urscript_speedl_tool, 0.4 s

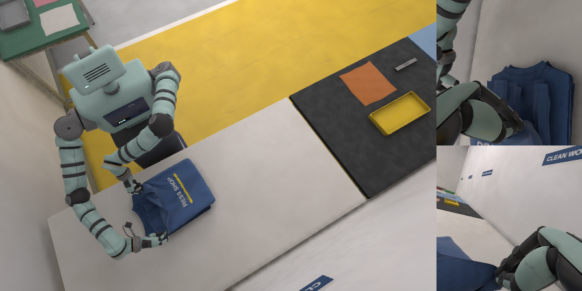R -257 1089 8, 50 77 39, 86 -42 -27, 0, tips 11 29 103, 17 32 101, 3 39 105. L -401 1089 221, 35 91 22, -8 -20 98, 0, tips 10 -38 103, 19 -34 102, 4 -49 106. Base. Camera 2051, -2 93 36, 100 3 0

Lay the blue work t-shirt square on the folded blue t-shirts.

speedl(in_tool([-0.029, -0.028, 0.001, -0.03, 0.03, -0.02]), a=5) # right
rq_move(255) # right
set_thumb([0.000, 0.000, 0.000]) # right
set_index([0.000, 0.000, 0.000]) # right
set_middle([0.000, 0.000, 0.000]) # right
speedl(in_tool([0.032, -0.021, 0.011, 0.00, 0.01, 0.03]), a=5) # left
rq_move(255) # left
set_thumb([0.000, 0.000, 0.000]) # left
set_index([0.000, 0.000, 0.000]) # left
set_middle([0.000, 0.000, 0.000]) # left
set_base([0.000, 0.000, 0.000])
